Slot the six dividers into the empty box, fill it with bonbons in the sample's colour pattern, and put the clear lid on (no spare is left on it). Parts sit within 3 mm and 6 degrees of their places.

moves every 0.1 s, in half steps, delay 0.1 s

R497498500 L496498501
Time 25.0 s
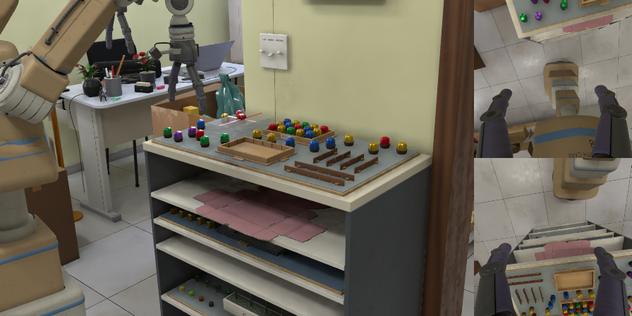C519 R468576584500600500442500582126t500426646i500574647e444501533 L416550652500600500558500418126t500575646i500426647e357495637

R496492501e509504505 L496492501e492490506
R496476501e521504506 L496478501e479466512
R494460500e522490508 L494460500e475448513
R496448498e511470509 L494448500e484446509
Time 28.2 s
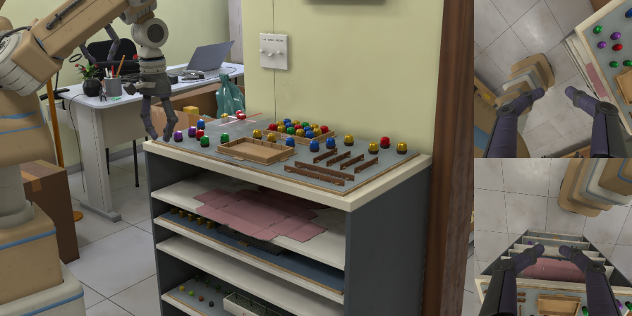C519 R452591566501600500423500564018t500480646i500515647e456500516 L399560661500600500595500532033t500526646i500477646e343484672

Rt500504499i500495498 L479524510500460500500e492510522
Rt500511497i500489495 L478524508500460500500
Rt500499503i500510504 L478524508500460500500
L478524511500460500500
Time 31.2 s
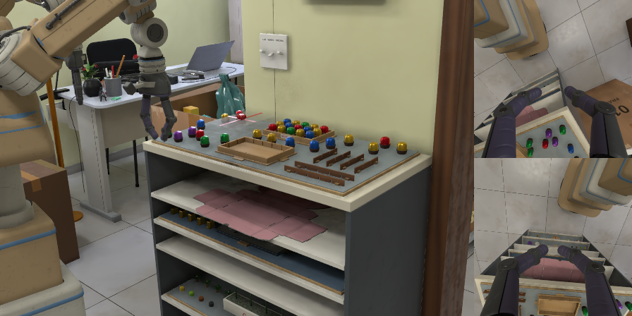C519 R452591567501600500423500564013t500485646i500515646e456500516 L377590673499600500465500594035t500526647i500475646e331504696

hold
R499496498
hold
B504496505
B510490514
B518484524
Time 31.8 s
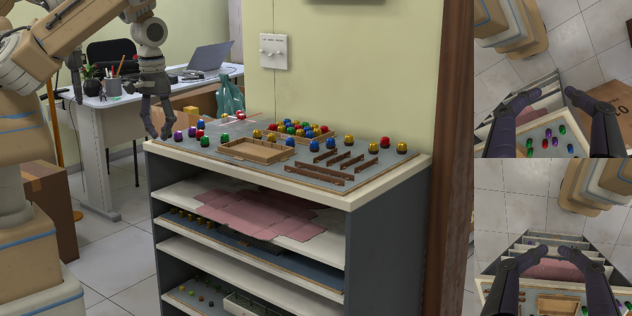C519 R452590567501600500423501563013t500485646i500515646e459500517 L376590673500600500464500593035t500526647i500475646e331504695

B525477533
B532471542
B537467549
B542463555
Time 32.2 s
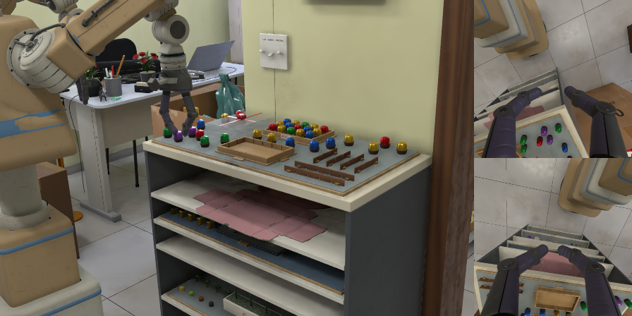C519 R468591576501600500417500555013t500485646i500515646e481500528 L382590673499600500455500589035t500526647i500475646e334504691

B546460560
B547459561
B549457563
B548459561
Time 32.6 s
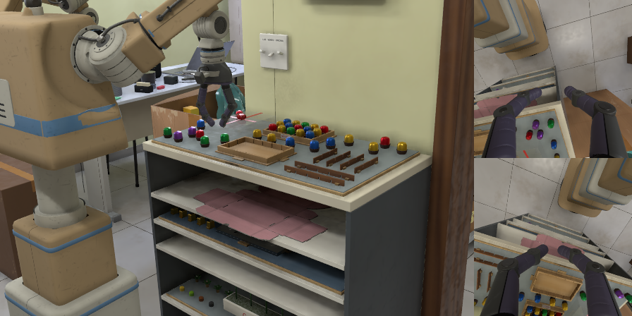C519 R491590595501600500408500540013t500485646i500515646e513500550 L389590676500600500440500580035t500526647i500475646e340504685

B546461559
B541464554
R493496498 B536467548
B531472541
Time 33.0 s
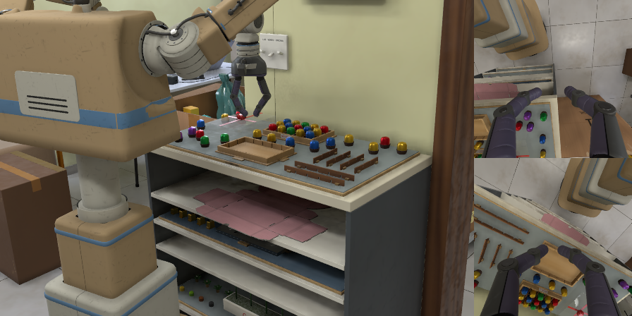C519 R510591616500600500403500525013t500485646i500515646e538500575 L396590679500600500428500569035t500526647i500475646e345504680

B524478532
B517485523
B509491512
hold
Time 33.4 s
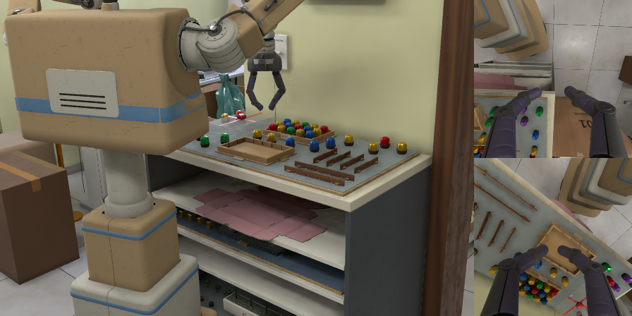C519 R518591628500600500401500516013t500485646i500515646e548500587 L400590681500600500422500563035t500526647i500475646e348504678

hold
hold
hold
L501498502
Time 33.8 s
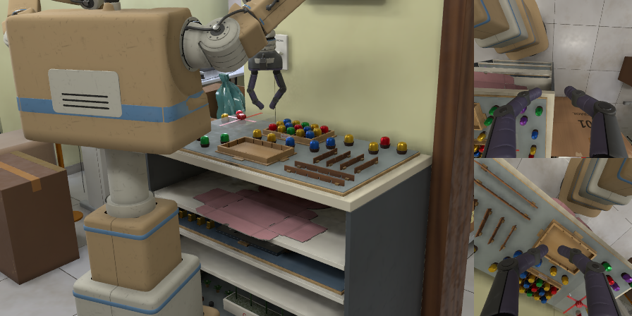C519 R518590628501600501401500516013t500485646i500515646e548500587 L399590681500600500422500563035t500526647i500475646e348504678

hold
hold
hold
R518510500500508500500
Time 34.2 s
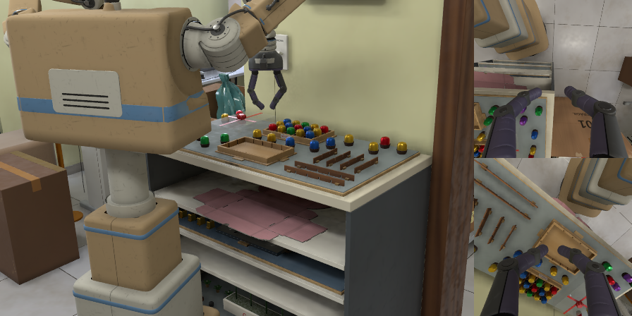C519 R518590628500600500401500516013t500485646i500515646e548500587 L400590681500600499422500563035t500526647i500475646e348504678

R539524503500518500500
R562540505500528500500
R576548507500534500500
R585554507500538500500
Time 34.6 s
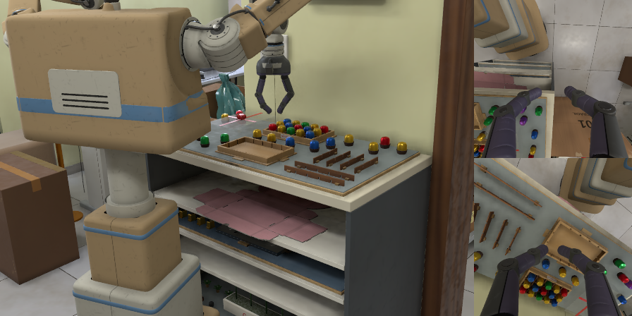C519 R527597629500600500405500530014t500485646i500515646e553507585 L400590681500600500422500563035t500526647i500475646e348504678

R587556508502538499500e529556494
R586554506502538499500e525554495
R585556507502538499500e520552499
R581556510502536499500e517556504
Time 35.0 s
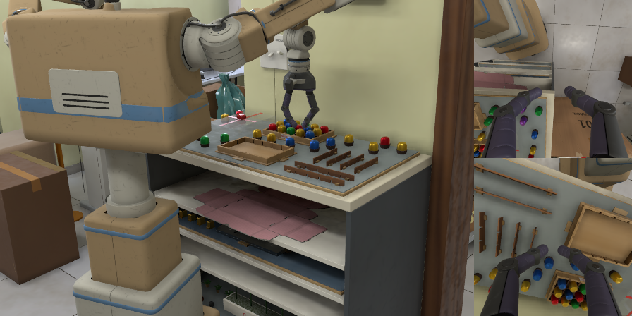C519 R546609631499600500416500555014t500485646i500515646e558518584 L400590681500600500422500563035t500526647i500475646e348504678

R572554508502532499500
R554548505502524499500
R531538503500516497500
R511518501
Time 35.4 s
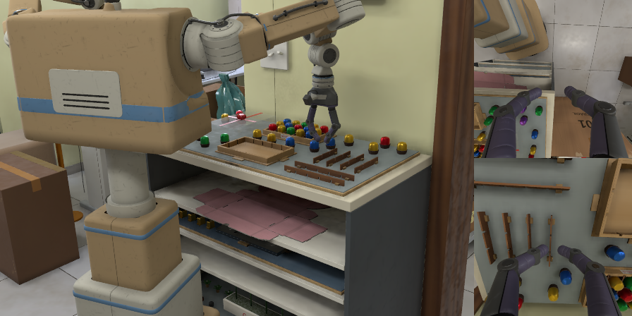C519 R559620633499600500429500571014t500484646i500515646e560526585 L400590681500600500422500563035t500526647i500475646e348504678

R500502500502502499500
hold
hold
hold
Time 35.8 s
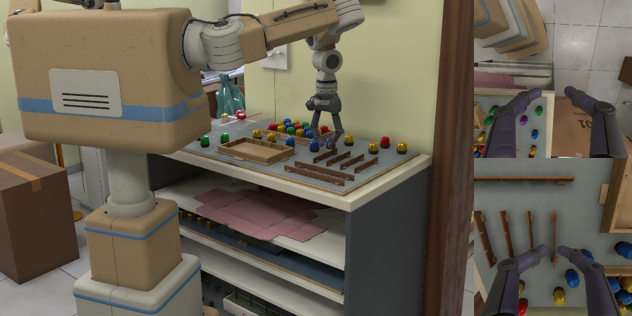C519 R560621633500600500430500572014t500484646i500515646e560526585 L400590681500600500422500563035t500526647i500475646e348504678

hold
hold
R497496500
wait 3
R497516500500496500500
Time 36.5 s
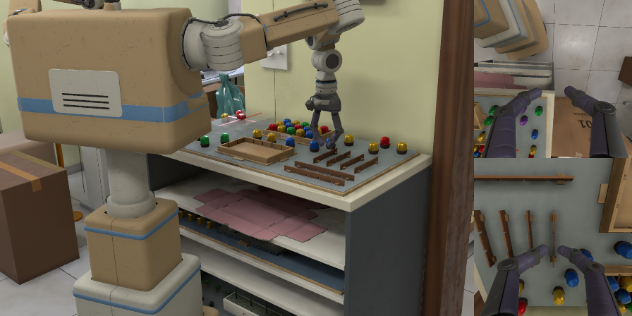C519 R560621634500600500430500572014t500484646i500515646e560526585 L400590681500600500422500563035t500526647i500475646e348504678

R496534501500494500500
R497538500e500536513
R499528498500498500500e502534506
R499516498e503524503
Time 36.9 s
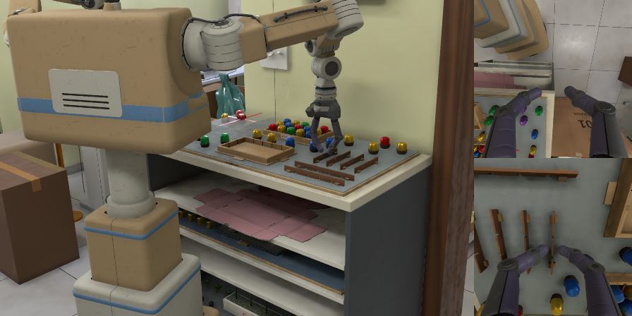C519 R560628634500600500429500570014t500484646i500515646e560532587 L400590681500600500422500563035t500526647i500475646e348504678

hold
hold
hold
Rt500505500i500495500
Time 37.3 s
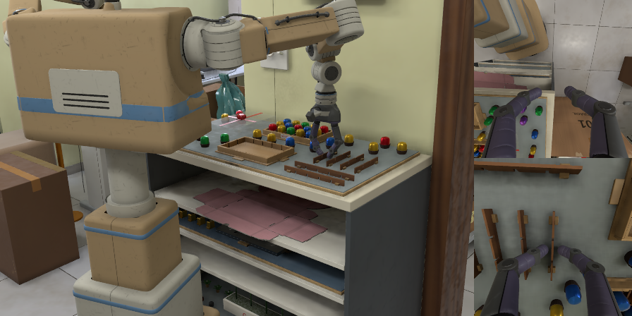C519 R560630634500600500428500570014t500484646i500515646e560533587 L400590681500600500422500563035t500526647i500475646e348504678

hold
Rt500505500i500495500
Rt500505500i500495500
Rt500504500i500495500
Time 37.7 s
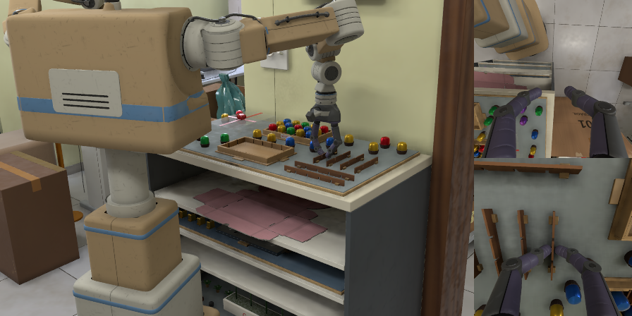C519 R560629634500600500428500570002t500491646i500509647e560533587 L400590681500600500422500563035t500526647i500475646e348504678

Rt500500501i500495500
Rt500502499i500496498
Rt500507496i500491495
Rt500512494i500486492
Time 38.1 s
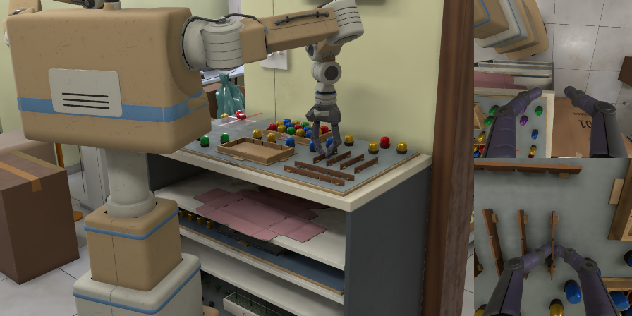C519 R560629634500600500428500570000t500492646i500507646e560533587 L400590681500600500422500563035t500526647i500475646e348504678

hold
R497492497i500486493
R497470497
R493448501
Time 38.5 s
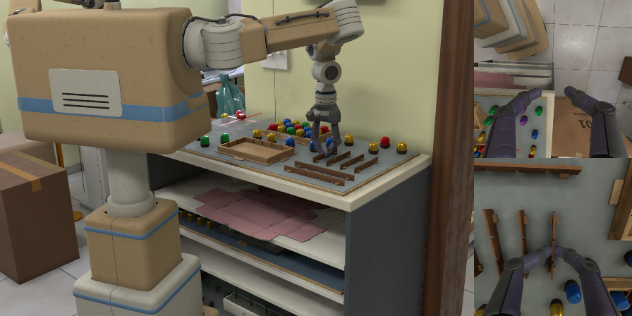C519 R560627634500600500428500570000t500492645i500507646e560532586 L400590681500600500422500563035t500526647i500475646e348504678

R476442509
R453450519
R425468532
R404486544
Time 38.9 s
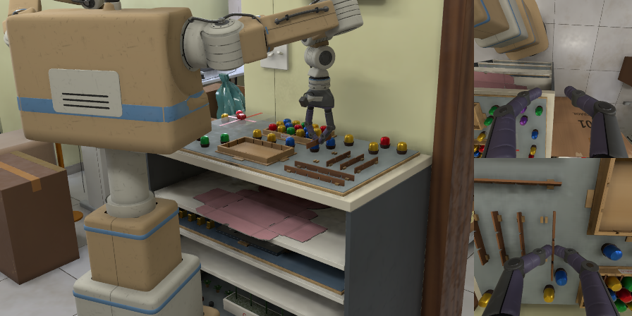C519 R551618638500600500428500570000t500492645i500507646e559527589 L400590681500600500422500563035t500526647i500475646e348504678

R393496550e460494573
R391498550
R389496549
R389498549
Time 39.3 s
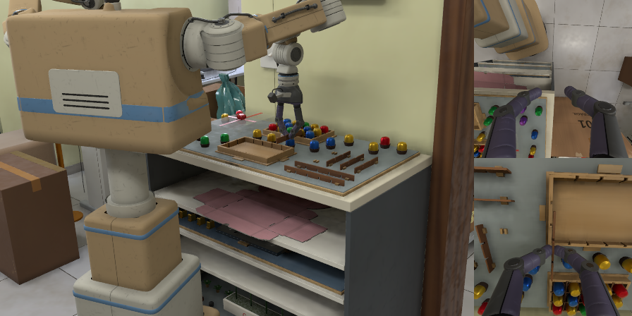C519 R529618649500600500428501570000t500492645i500507646e549527604 L400590681500600500422500563035t500526647i500475646e348504678

R392498549e433496572
R394498548e419486571
R401502544
R414508538
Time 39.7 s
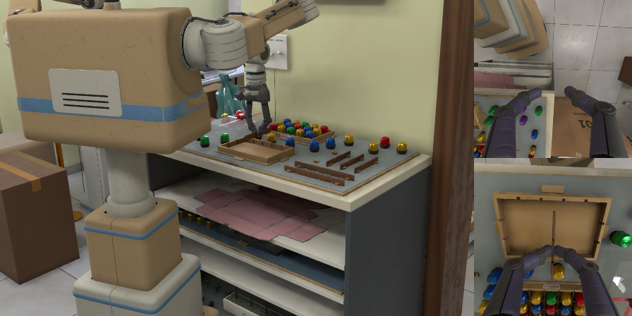C519 R507618659500600499428501570000t500492645i500507646e534526618 L399590681500600499422500563035t500526647i500475646e348504678

R442520525
R471528512
R493522501
hold
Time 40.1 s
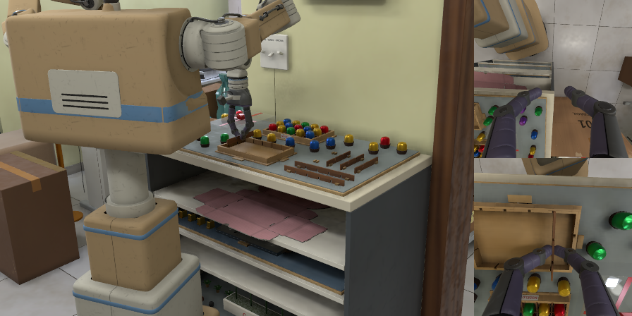C519 R499623663500600499428501570000t500492645i500507646e527530623 L399590681500600499422500563035t500526647i500475646e348504678

hold
hold
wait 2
R502498496
R503498495
